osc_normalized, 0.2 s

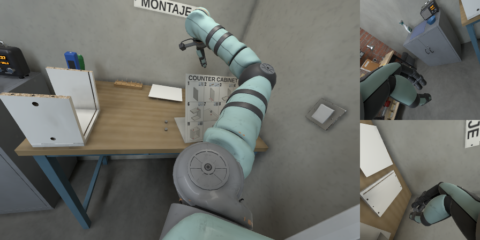R 228 -781 291, -45 -22 -86, 33 -94 6, 7, tips 13 28 105, 20 46 106, 5 48 105. L 401 327 304, 0 0 -100, -97 26 0, 18, tips 13 -24 104, 20 -54 105, 5 -54 105. Base. Head -70 33. Camera 119 -85 452, 19 -79 -59, -92 -35 17

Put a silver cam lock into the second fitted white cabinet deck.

[0.088, 0.215, 0.046, -0.002, 0.154, 0.310, 1.00, 0.000, 0.000, 0.000, 0.000, 0.000, 0.000, 0.000, 0.000, 0.000, -0.001, 0.003, 0.000, 0.000, 0.000, 0.000, 0.57, 0.000, 0.000, 0.000, 0.000, 0.000, 0.000, 0.000, 0.000, 0.000, 0.000, 0.000, 0.000, 0.000, 0.000]
